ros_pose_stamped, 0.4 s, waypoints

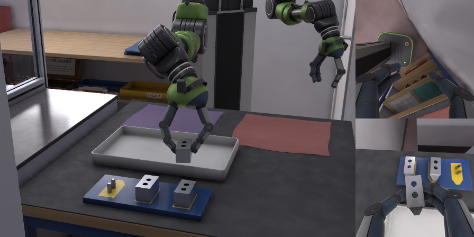R 595 -568 96, 42 -31 -85, -58 -81 0, 24, tips 0 -21 144, 12 20 146, -12 21 146. L 278 168 69, -3 -6 -100, 100 6 -3, 57, tips 0 38 146, 12 -36 146, -12 -36 146. Base. Camera 1398 -1026 493, -82 45 -34, 48 88 0
right_pose: {position: {x: 0.5954, y: -0.5685, z: 0.0957}, orientation: {x: 0.916, y: -0.295, z: 0.259, w: 0.084}}
right_gripper: {position: 0.0244}
right_thumb: {thumb_x: 0.0000, thumb_y: -0.0211, thumb_z: 0.1441}
right_index: {index_x: 0.0115, index_y: 0.0204, index_z: 0.1464}
right_middle: {middle_x: -0.0115, middle_y: 0.0205, middle_z: 0.1461}
left_pose: {position: {x: 0.2783, y: 0.1680, z: 0.0690}, orientation: {x: 0.685, y: 0.728, z: -0.033, w: 0.011}}
left_gripper: {position: 0.0573}
left_thumb: {thumb_x: 0.0000, thumb_y: 0.0380, thumb_z: 0.1458}
left_index: {index_x: 0.0115, index_y: -0.0364, index_z: 0.1463}
left_middle: {middle_x: -0.0115, middle_y: -0.0364, middle_z: 0.1463}
base: {forward: 0.0000, left: 0.0000, turn_left: 0.000}

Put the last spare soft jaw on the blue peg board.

right_pose: {position: {x: 0.5635, y: -0.6993, z: 0.0757}, orientation: {x: 0.893, y: -0.356, z: 0.255, w: 0.101}}
right_gripper: {position: 0.0098}
right_thumb: {thumb_x: 0.0000, thumb_y: 0.0075, thumb_z: 0.1304}
right_index: {index_x: 0.0115, index_y: -0.0035, index_z: 0.1364}
right_middle: {middle_x: -0.0115, middle_y: -0.0022, middle_z: 0.1367}
left_pose: {position: {x: 0.2780, y: 0.1682, z: 0.0692}, orientation: {x: 0.685, y: 0.728, z: -0.033, w: 0.011}}
left_gripper: {position: 0.0576}
left_thumb: {thumb_x: 0.0000, thumb_y: 0.0377, thumb_z: 0.1459}
left_index: {index_x: 0.0115, index_y: -0.0365, index_z: 0.1469}
left_middle: {middle_x: -0.0115, middle_y: -0.0365, middle_z: 0.1469}
base: {forward: -0.0003, left: 0.0000, turn_left: 0.000}
